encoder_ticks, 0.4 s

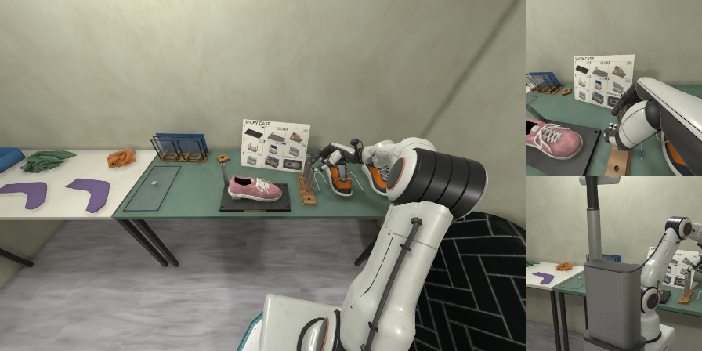R joints 19 32 89 48 67 -67, 731 21 210, -9 70 -71, 99 13 0, 20, tips 21 38 176, 21 96 178, 9 62 105, -14 57 94, -30 55 84. Torso joints 491. Base. Camera 24 169 763, 72 12 -68, 16 -99 0
2261,2416,3056,2595,2815,1282,20,21,38,176,21,96,178,9,62,105,-14,57,94,-30,55,84,491,0,0,2048

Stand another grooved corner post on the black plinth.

2261,2442,3077,2632,2792,1236,21,21,38,176,21,95,178,9,62,106,-14,57,94,-30,56,84,491,0,0,2048
